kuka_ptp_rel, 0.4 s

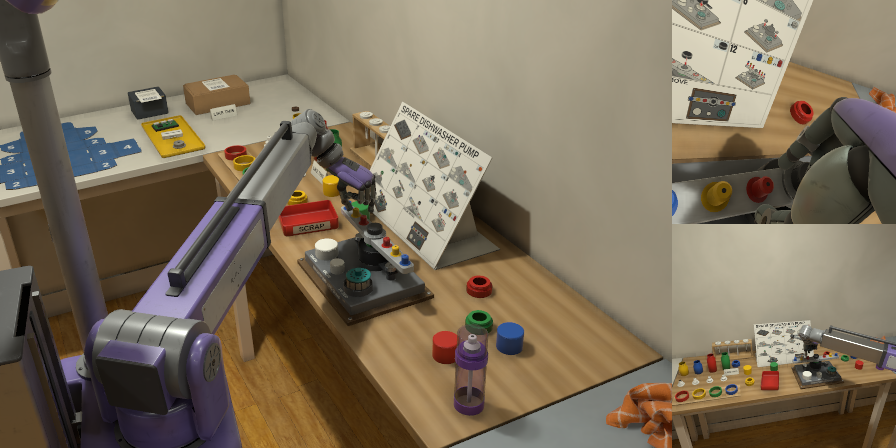R joints -59 93 268 -37 -92 88, 544 598 1003, 1 1 -100, 86 -51 0, 17, tips 15 22 122, 15 73 123, 7 36 84, -8 31 77, -18 32 67. Torso joints 662. Base. Camera 105 -895 1856, 21 84 -50, 96 -27 -5

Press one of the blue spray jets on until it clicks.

PTP_REL {A1 -1.16, A2 0.57, A3 3.9, A4 -0.90, A5 2.45, A6 -22.75}
GRIP(26.8)
SET_thumb({thumb_x 0.0, thumb_y -1.9, thumb_z 0.0})
SET_index({index_x 0.0, index_y 1.2, index_z 0.0})
SET_middle({middle_x 0.2, middle_y 1.1, middle_z 1.6})
SET_little({little_x -0.2, little_y 0.1, little_z 2.7})
